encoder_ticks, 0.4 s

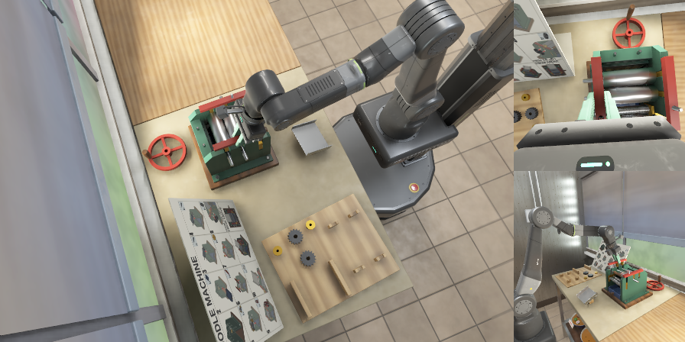R joints -2 28 70 -1 60 3, 654 -44 217, 38 -1 -93, -1 -100 0, 18. Torso joints 291. Base. Camera 729 362 1144, -9 -30 -95, -93 37 -3
2020,2366,2848,2032,2726,2086,18,291,0,0,2048

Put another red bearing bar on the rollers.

2019,2369,2862,2031,2709,2088,0,291,0,0,2048
